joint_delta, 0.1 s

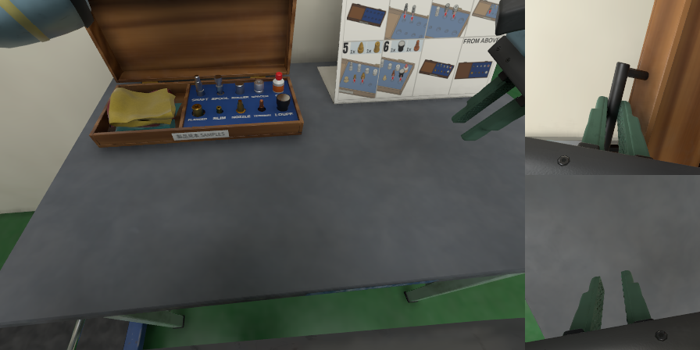R joints 144 70 -83 119 -78 97 -39, 461 -323 142, 18 8 -98, 98 -1 18, 22. L joints 136 23 -84 72 -139 49 -30, 812 107 263, 94 -16 -29, -30 -1 -96, 13. Torso joints 262. Base. Head -4 53. Camera 231 -5 354, 60 -4 -80, -7 -100 0

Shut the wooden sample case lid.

R500499500500500500501500 L503524504558500535518497 B500500500
